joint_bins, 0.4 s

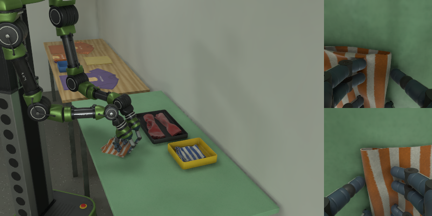R joints -25 6 85 -13 -56 -146, 517 -22 19, -7 12 -99, -100 4 7, 37, tips 0 -28 145, 12 26 147, -12 26 147. L joints -19 5 86 -5 -55 -159, 521 55 19, -8 -11 -99, 100 -6 -8, 35, tips 0 26 145, 12 -25 146, -12 -25 147. Torso joints 758. Base. Camera 1108 -1492 1014, -23 87 -43, 96 27 3

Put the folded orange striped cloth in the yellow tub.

128 128 129 130 124 127 13 128 143 123 128 115 125 128 116 125 128 128 128 129 125 128 17 128 114 124 128 139 126 128 139 125 128 128 128 128
